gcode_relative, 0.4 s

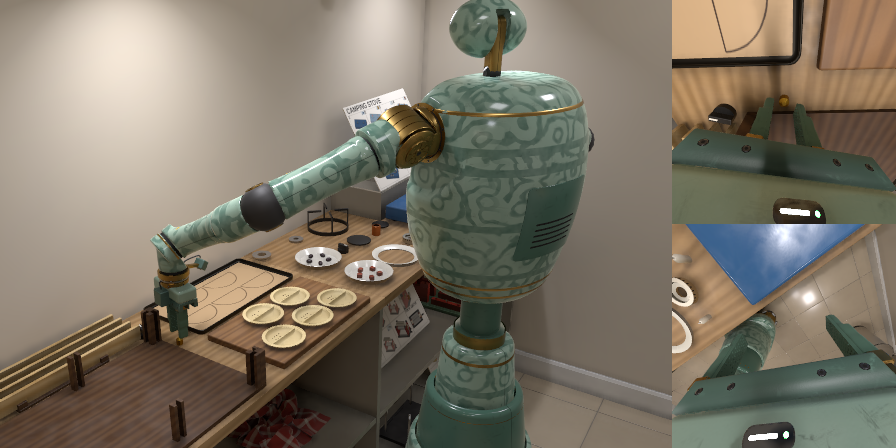R 409 -395 981, 0 0 -100, 1 -100 0, 110. L 345 627 899, 0 0 -100, -99 -11 0, 29. Base. Camera -988 1153 1706, 75 -55 -37, -59 -81 0

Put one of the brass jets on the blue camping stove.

T2 G91 G1 X0.1 Y0.3 Z-20.4 A-0.2 B-0.2 C-0.1 S28.8
